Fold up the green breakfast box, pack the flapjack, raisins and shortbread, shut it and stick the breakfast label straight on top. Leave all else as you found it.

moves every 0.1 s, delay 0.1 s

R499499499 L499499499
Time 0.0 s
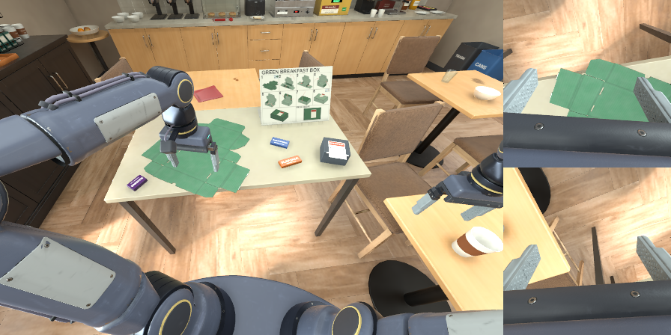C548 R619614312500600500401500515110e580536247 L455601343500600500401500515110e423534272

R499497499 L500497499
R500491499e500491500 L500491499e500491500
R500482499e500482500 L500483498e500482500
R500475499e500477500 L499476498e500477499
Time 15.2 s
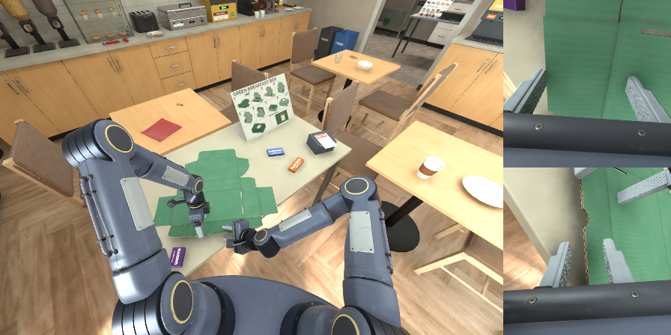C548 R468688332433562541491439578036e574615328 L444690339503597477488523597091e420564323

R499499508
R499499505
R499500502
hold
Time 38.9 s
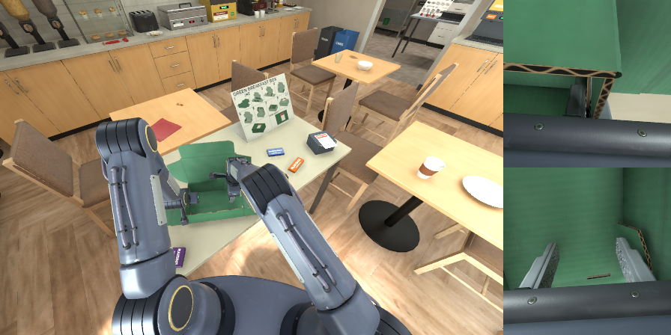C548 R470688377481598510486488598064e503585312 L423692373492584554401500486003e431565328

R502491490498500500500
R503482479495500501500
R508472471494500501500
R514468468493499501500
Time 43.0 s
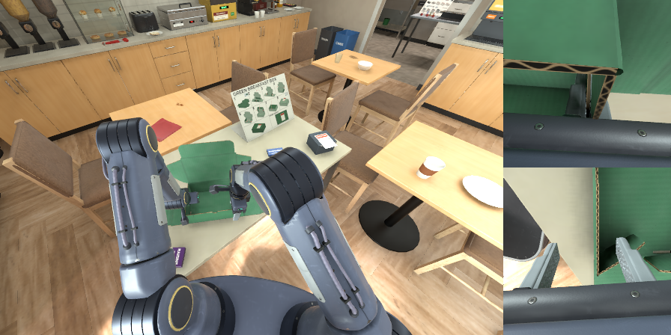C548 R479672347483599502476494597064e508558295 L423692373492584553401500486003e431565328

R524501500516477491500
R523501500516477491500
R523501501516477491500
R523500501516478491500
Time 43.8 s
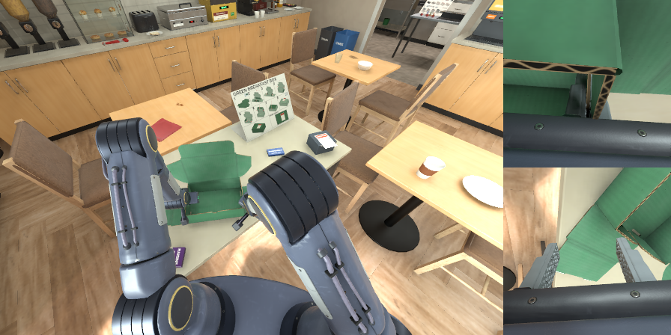C548 R498672348495591541418472550064e508551286 L423692373492584553401500486003e431565329

R520500500516477491500
R520499500515478491500 L501510499499500499500
R521500500515478491500 L501510499499500498500
R518503501515480493500 L501510499499500495500
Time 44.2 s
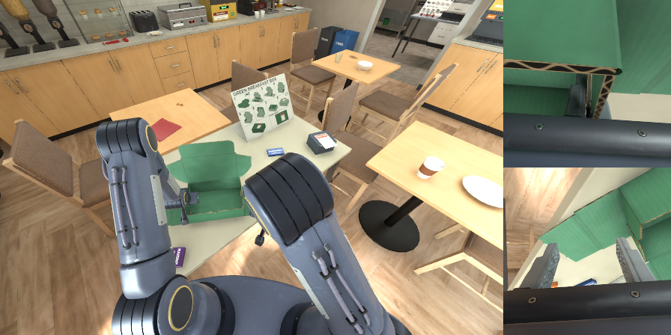C548 R507672348489580558404477513064e507552286 L423692373492584553401500486003e431565328

R515508501514484495500 L501510499500501492500
R510516501512492498500 L501510499500501489500
R507524502510498501500 L501509499500500488500
R504527505509501503500 L501509499500500487500
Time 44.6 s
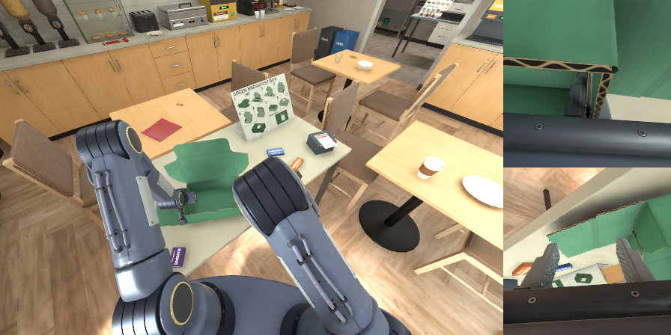C548 R513676348480569570402485487064e501562294 L423692373500584554401509486003e420566325

R503525509507501503500e485543519 L501509499500500488500
R501520514504501502500 L501509499500500491500
R499514520 L501508499500500494500
R499508524
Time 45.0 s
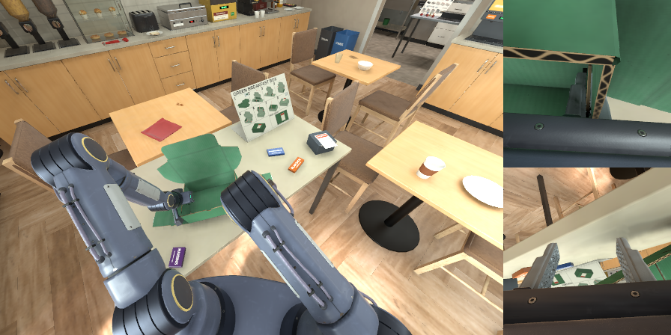C548 R514686352478561576402483486064e495579302 L423691373513582556404525486003e405569318

R498504523
R498502520
R498500516 L502509499
R500497508 L503509499498500502500
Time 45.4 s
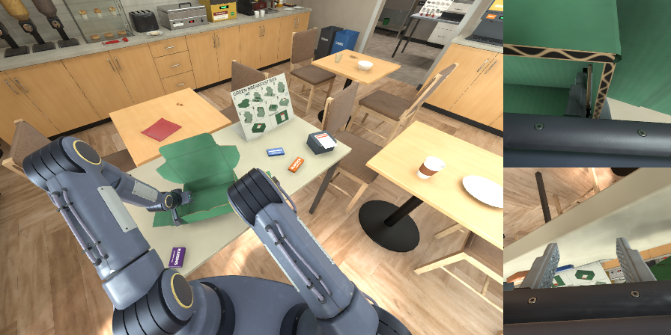C548 R513689362479561577402483486064e498581306 L423691373515581556405526487003e402570316

R500495502 L503510499498500506500
R501492499e499493496 L503510499497500510500
R502488498e500490494 L503511499497501512500
R502484498e502486493 L503511499497501513500
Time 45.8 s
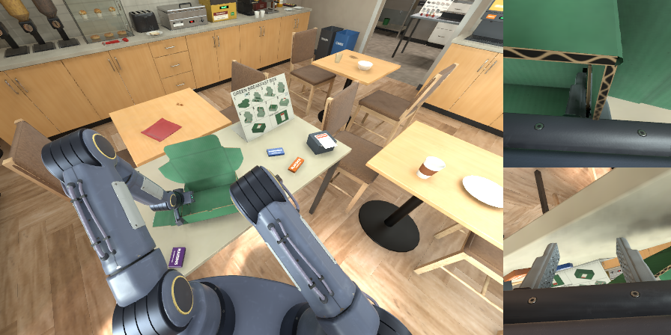C548 R513687364479561576402483486064e499580305 L423692373507583556403518486003e412567321

R501480498 L502511499497501512500
R499473498499500500500 L502511499497501509500
R496467497497499500500 L501510499498501506500
R491467498491498500500
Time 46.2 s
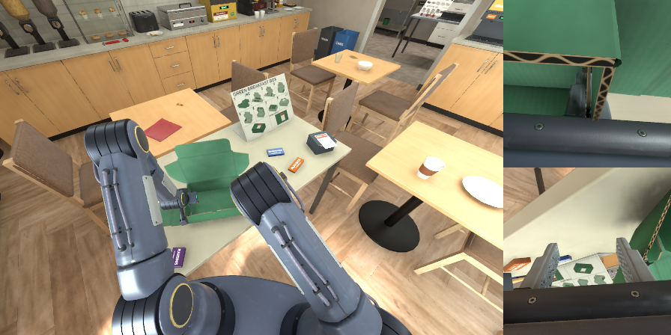C548 R513679363479561576402483487064e500571301 L423692373495584554401503485003e427566327

R488473498486498500500
R491483500489498500500
hold
hold
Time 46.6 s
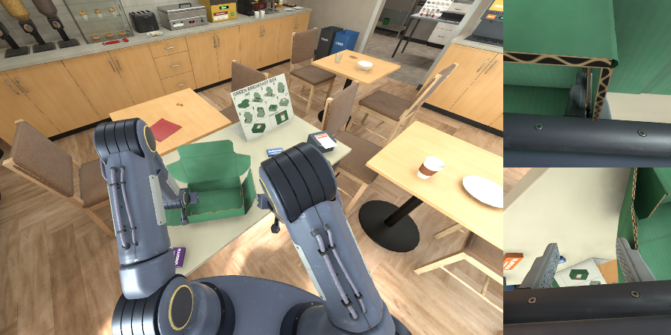C548 R509668363477571566403481486064e513554295 L423692373493584554401501485003e430566328

hold
R500500499
hold
R494496499499500500500
R482490500496499501500
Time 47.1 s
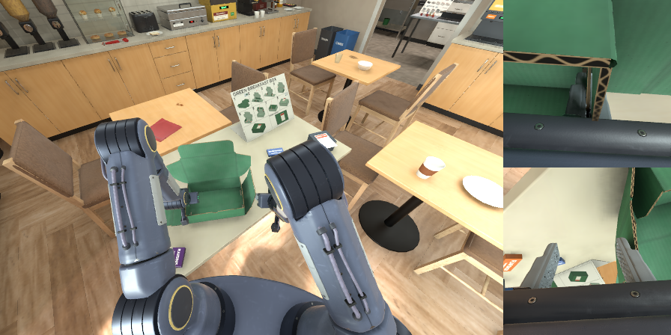C548 R509668362477572565403481486064e514554295 L423692373492584554401500486003e430565328

R472488503494499502500
R468493505493499501500
R468501507493499501500
R469507510493498500500
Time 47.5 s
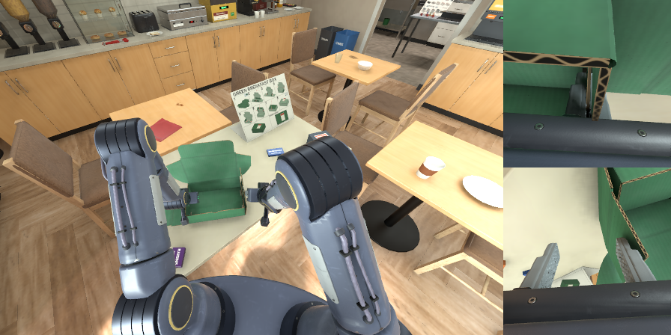C548 R497665364475577559403478487064e517550293 L423692373492584554401500486003e430566328

R473513514493498499500
R476517516494498498500
R480522517496499497500
R484525517498500495500
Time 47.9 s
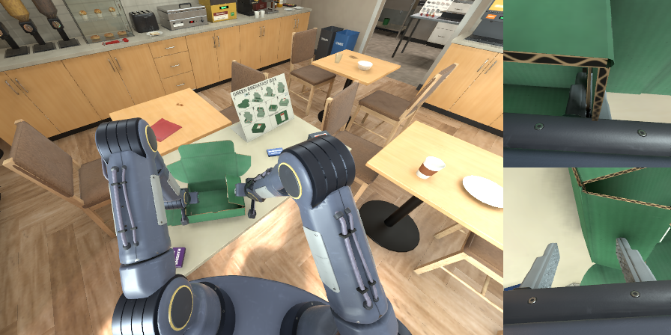C548 R486670370475583550403479486064e520555301 L423692373492584554401500485003e430566328

R489528516500500491500
R493530513501500487500
R495532513502500486500
R495532513502500490500
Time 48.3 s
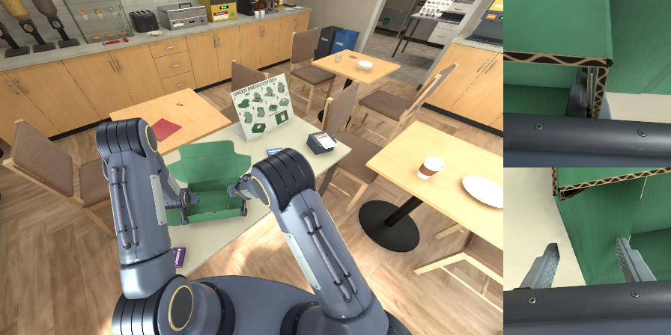C548 R482682376486586550401493486065e509567305 L423692373492584554401500485003e431565328

R498524509501501495500
R499512504
R500502501501500499500
R501500500
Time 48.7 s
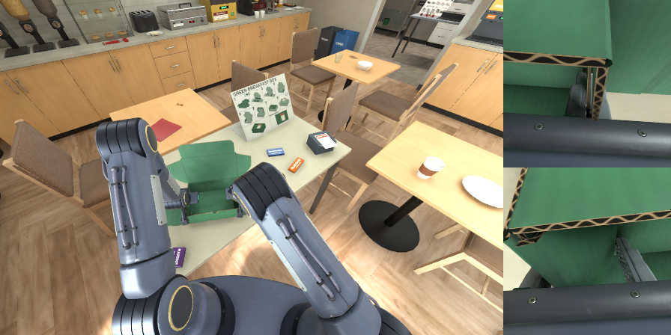C548 R480690379492586551401499486064e500577306 L424692373492584554401500485003e431565329

hold
hold
R502500500500500500460
R503499500500500500460
R505499500500500500460
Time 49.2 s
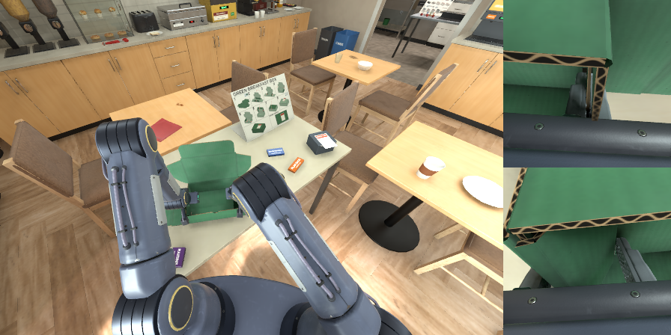C548 R480690379492586551401500486065e500577305 L424692373492584554401500485003e431565329

R506499500
R506498501501500500460
R506497501501501500460
R506498500500500500467
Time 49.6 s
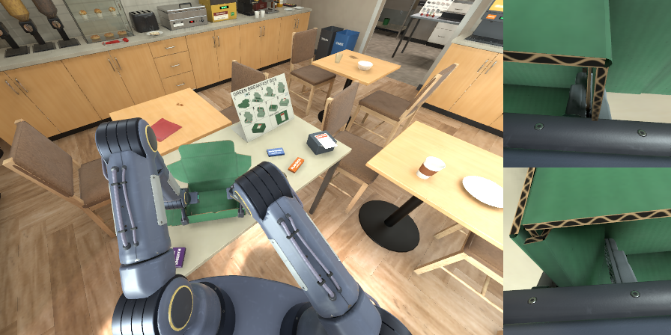C548 R482690380492586551401500486033e501577306 L424692373492584554401500486003e431565328

hold
R506500500
R505500500501501498500
hold
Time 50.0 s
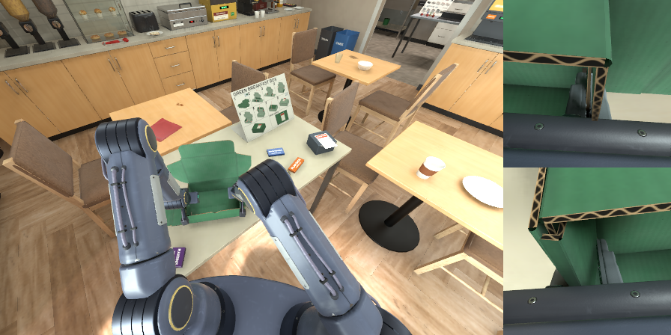C548 R483690380491586550401499485016e503576307 L424692373492584554401500486003e431565328

hold
hold
R500502500500501500497
R501503500
R501505500
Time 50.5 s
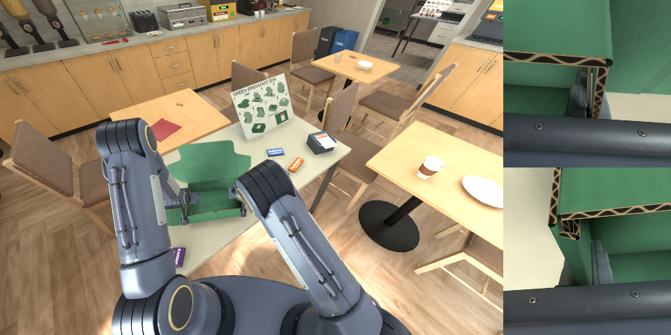C548 R483689380492586551401500485009e502576307 L423692373492584554401500486003e430566329

R501506500
R501508500
R501510500
R501512500
R501514500
R501516500
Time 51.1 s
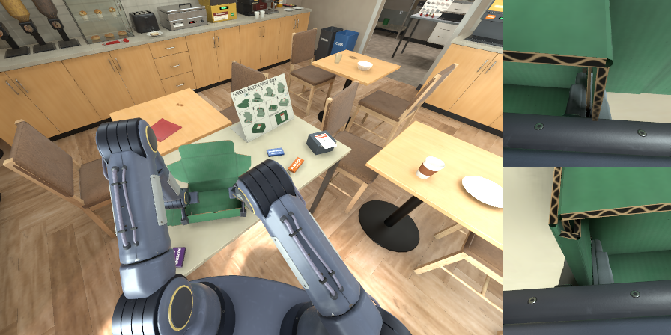C548 R483690380492586551401500485009e502576307 L423692374492584554401500486003e430566329

R501516500500502500508
R501516500500502500500
R501513501502501500508
hold
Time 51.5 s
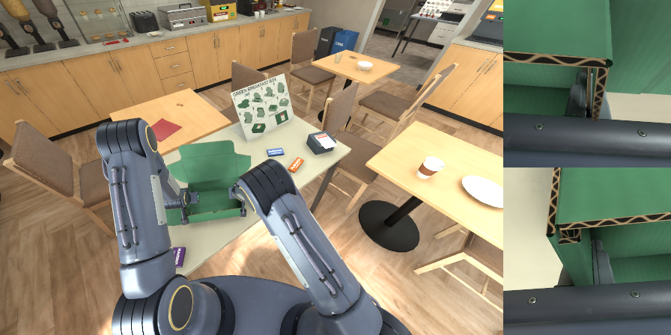C548 R483691380492587549401500485010e503577308 L423692374492584554401500486003e430566329

hold
R501508501502501500490 L501509498498501500540
R501504501 L501509497498501500540
R501503501 L501507496499500500540
L501505495499500500540
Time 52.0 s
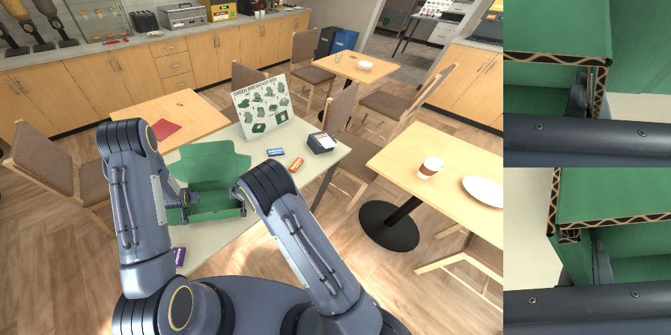C548 R484691380493587549401500485010e503577307 L424692373492584554401500486008e431565328

L502502494499501499540
L503498491499501499534
L501487487
L502476483
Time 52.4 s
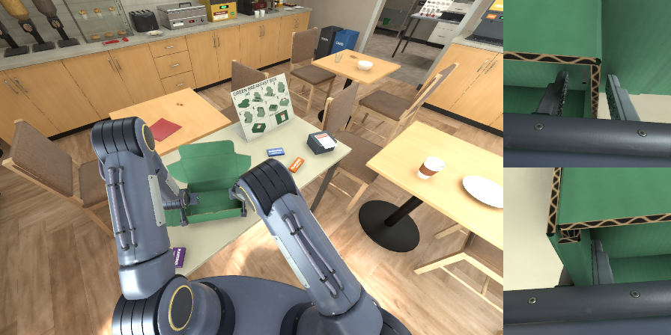C548 R484691379492587549401500485009e504576307 L424691370493585552401501486043e430564327

L502466477502500500500
L502461472504500498500
L497462469506500497500
L491470468507500496500
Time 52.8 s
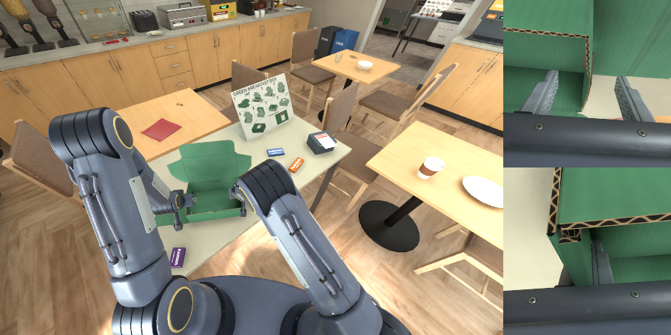C548 R484691380493587549401500486009e503576307 L425676360495583556401503486064e428552315

L480483466508499495500
L470495464508499495500
L465501462508499495500
R500503500502500502500 L468502464507500495500
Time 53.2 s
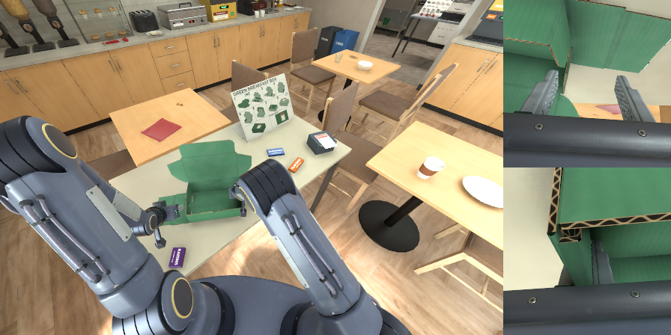C548 R484691380493587549401500486009e503576307 L415670346499576565402511486064e415547300

R501503500502500505500 L473507469506500496500
R501503500502501508500 L479513476505500497500
R502503500501501511500 L487522486
R502503500501500513500 L493527494502499500500
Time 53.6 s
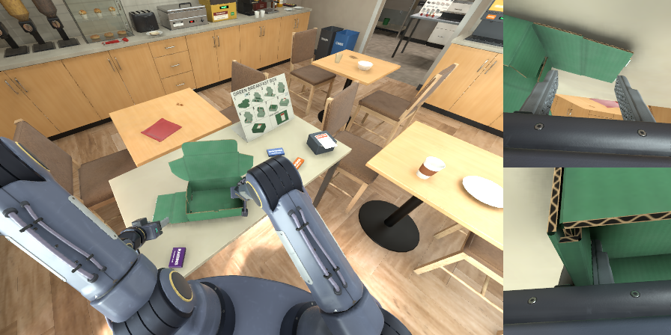C548 R484691380487587548401494486009e507576309 L404674334503571571402518487064e402553296

R502503500501500513500 L496528500
R502503500501501512500 L496525505
R501503499502500509500 L496520512e496522519
R500502499502500507500 L496514519
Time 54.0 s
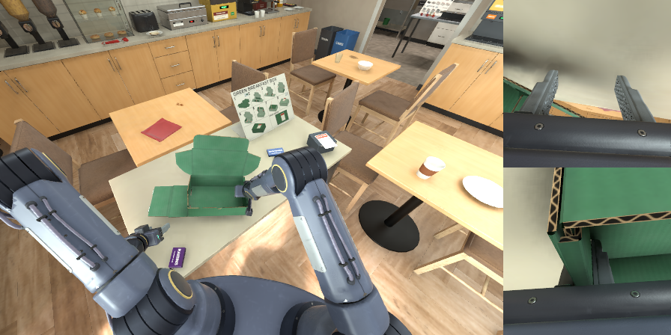C548 R485691380473585546404477487009e520575316 L402686335502570572403518486064e394566304

L496508523
L497503522
L498501519
L499500515
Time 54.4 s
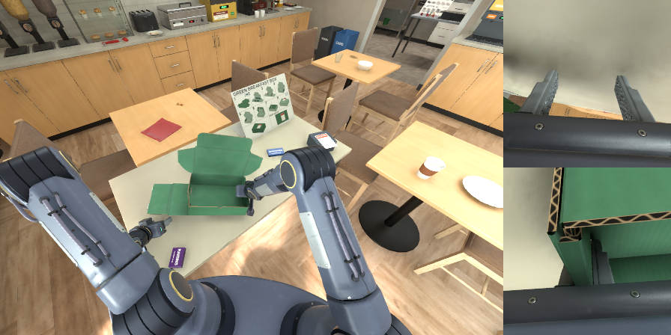C548 R485691380470584546405473487009e525575318 L400689345502570572403518486064e395570309

R500503499503500497500 L500498508
R499503499504500493500 L500494502
R499503499504500489500 L500490498
R498503499505500487500 L500487497
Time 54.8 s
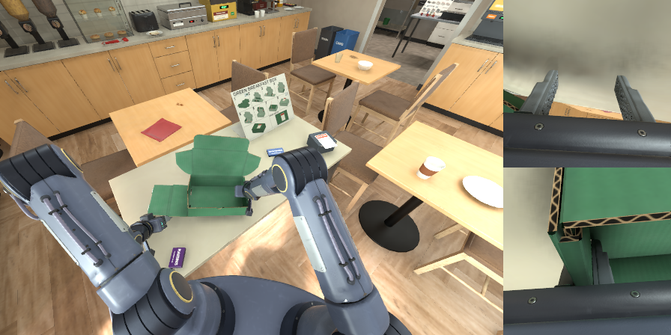C548 R485691380476585547403480487009e520575316 L400688348502570572403518486064e397569310

R499503499505500487500 L500484498
R500503499504500488500 L501481498
R501503499504499490500 L502472498500500500500
R501503499504498493500 L504466498499501499500
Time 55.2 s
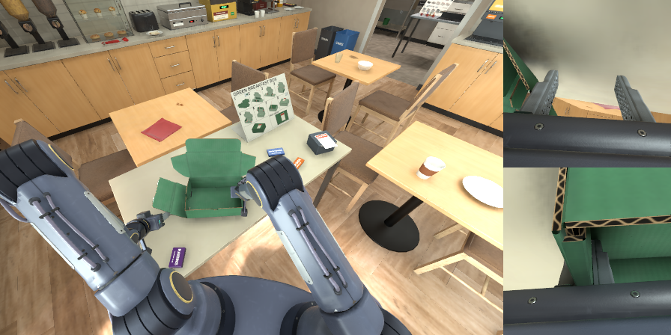C548 R484691380490587549401495488009e507576309 L400681347502570571402517486064e399563306

L510466499498501498500
R502503499503499498500 L513473501498500498500
L510485501
L505494500
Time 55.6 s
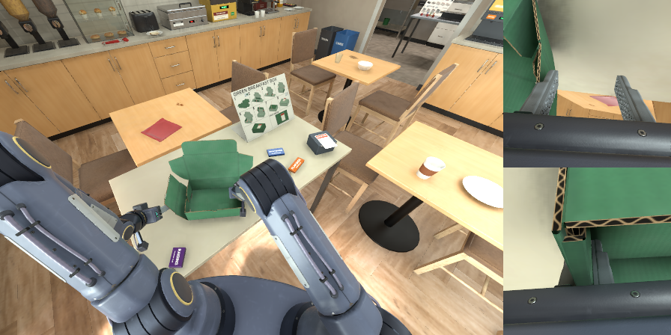C548 R484691380492587549401499487009e504577307 L403668348504571570403519486064e405550295

hold
hold
L512493504497501498500
L524487508494502497500
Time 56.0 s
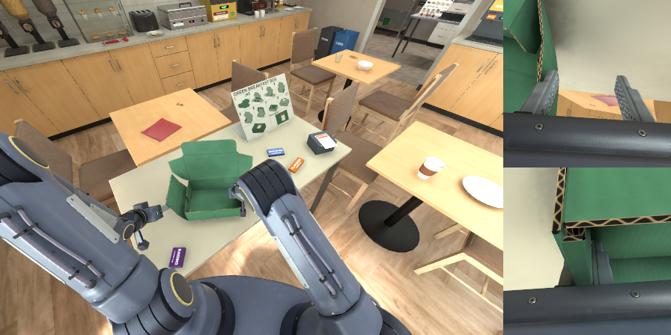C548 R484691380493587549401499487009e503577307 L404668347504572569403519486064e407549294

L531489512494502497500
L531496513494501497500
L529504517494501498500
L526510520493502499500
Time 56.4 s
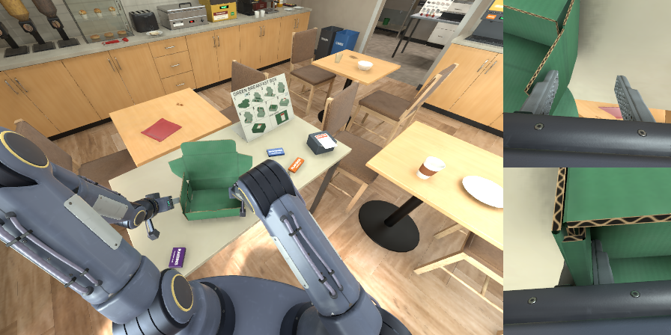C548 R484691380493587549401500487009e503577307 L416665353509578562403522486064e411545291

L522515521493502499500
L517519522494501500500
L512523521496500504500
L509526519497500507500
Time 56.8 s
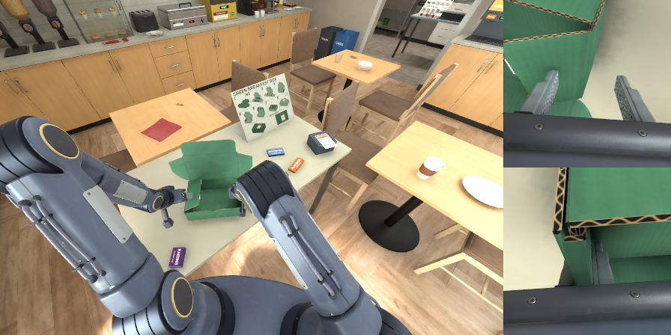C548 R484691380494587549401500488009e502577307 L424672362511583554403521486064e414548301

L506529517498500511500
L502531515498500514500
L500530514499500513500
L500528512499499509500
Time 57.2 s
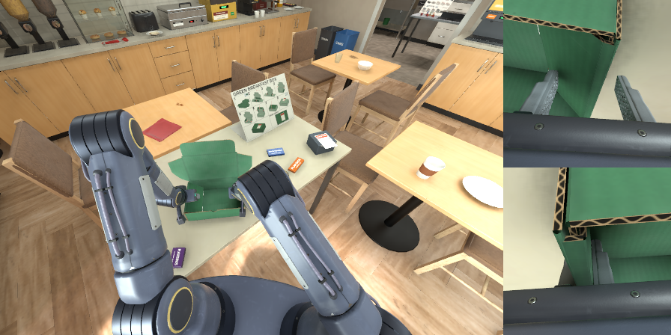C548 R484691379494587549401500487009e502577306 L426684369498586551401506487064e431556320

L500518507500499505500
L500507502
hold
L500499499500500500500
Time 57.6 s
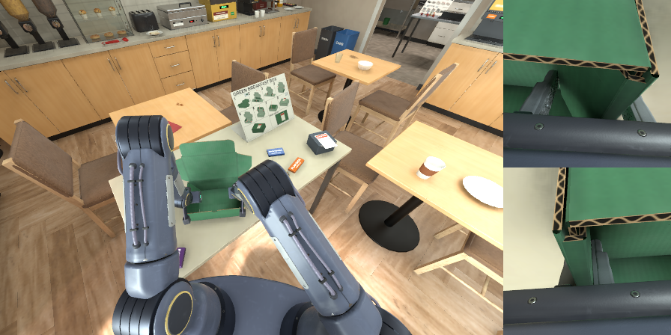C548 R484691379493587549401500487009e502577306 L427690372493586551401500486064e441563328

hold
hold
L499499499500500500460
L498498499500500500460e502501500
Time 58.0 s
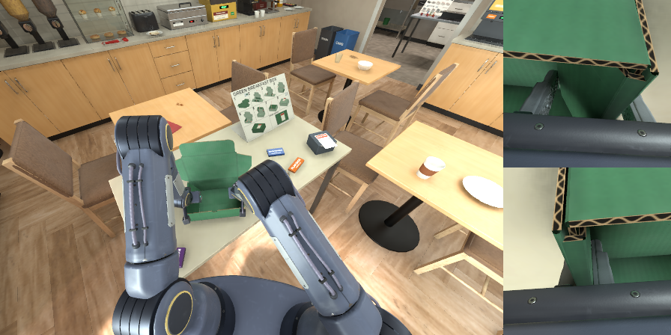C548 R483691379493587549401500487009e503577306 L427690372493586551401500486065e441563328

L497498499501500500460e502500500
L496497499e499500500
L495497499500499501460e496499499
L496498499500499501460e496499499
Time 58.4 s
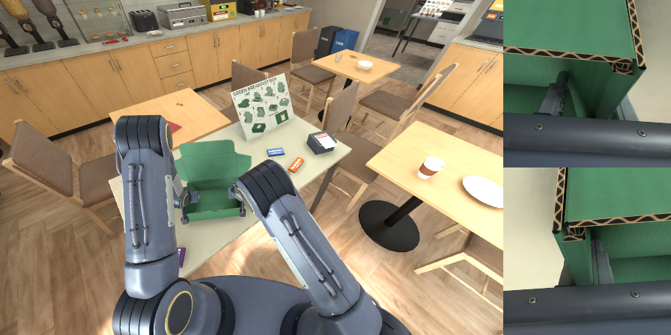C548 R483691379493587549401500486009e503577306 L425690371494586551401501487034e441563328

L495499498e496500499
L495499498e498501500
L495500499e501502501
L498501499500500501500e505503503
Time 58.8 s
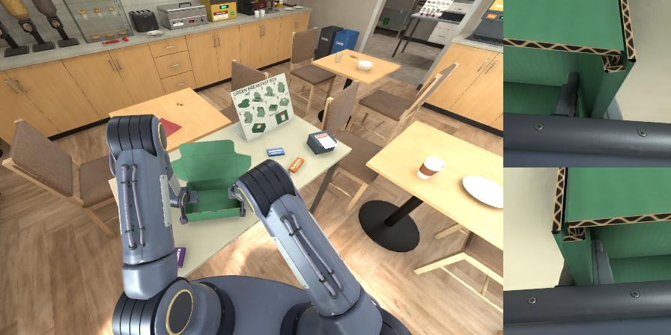C548 R483691379493587549401500486009e503576307 L424689371494586551401501486011e438562327

hold
hold
hold
L501502500500500500508
L501503500
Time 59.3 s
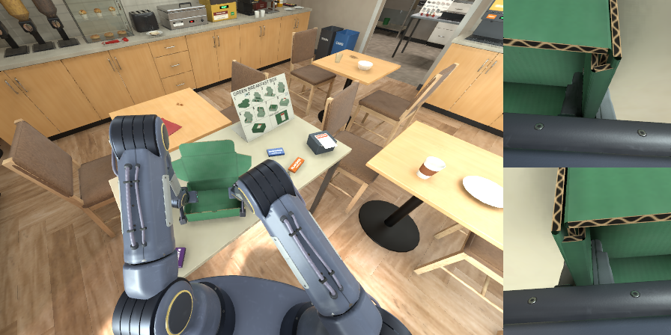C548 R483691380493587549401500486009e503576307 L424689371493586551401500486009e439562328

L501505500
L501507500
L502508500500500500508
L501508499500499500508
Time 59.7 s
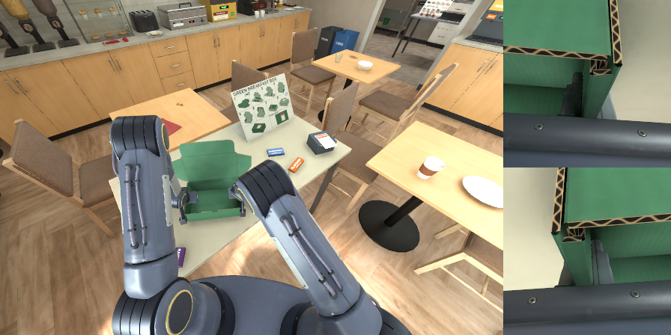C548 R483691380493587549401500486009e503577307 L424690372493586551401500487010e439563328

L501509499
L501509500
L501510500
L501512500
